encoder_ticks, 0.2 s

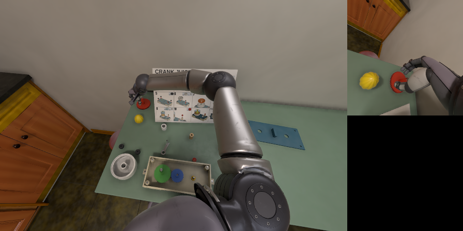R joints 100 27 66 80 -97 -40 33, 614 -11 119, -1 0 -100, 89 46 -1, 30, tips 13 18 104, 20 60 105, 5 61 105, -8 34 55. Torso joints 832. Base. Head -22 55. Camera 118 -29 634, 53 -21 -82, -37 -93 0
3184,2350,2797,2954,940,1598,2428,30,13,18,104,20,60,105,5,61,105,-8,34,55,832,0,0,2048,1798,2673

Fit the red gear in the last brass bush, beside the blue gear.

3138,2278,2796,2760,981,1599,2406,30,13,17,104,20,61,105,5,61,105,-8,34,55,832,0,0,2048,1799,2672
